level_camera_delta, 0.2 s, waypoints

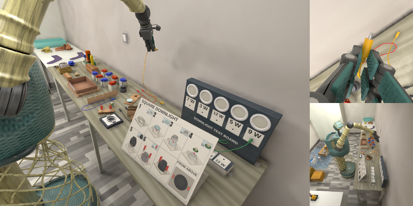R -15 264 1118, 22 91 36, -15 40 -91, 11. Base. Camera 685, 2 53 85, 100 -4 0

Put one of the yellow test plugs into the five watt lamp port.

R505436497494479491489 B500500500
